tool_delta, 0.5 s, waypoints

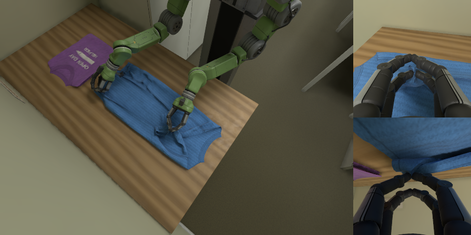R -405 784 519, -65 64 -41, 54 0 -84, 0, tips 18 -8 144, 18 7 143, -18 5 143, -18 -5 143. L -9 757 290, -43 44 -79, -88 0 48, 0, tips 18 3 147, 18 -6 148, -18 -2 146, -18 13 145. Base. Camera 1576, 1 91 41, 100 -1 0

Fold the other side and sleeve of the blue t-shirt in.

R507497503500497500500t500524486i500466477m500468478r500531478 L477496490500506500500t500468477i500545464m500539468r500459473 B500500500
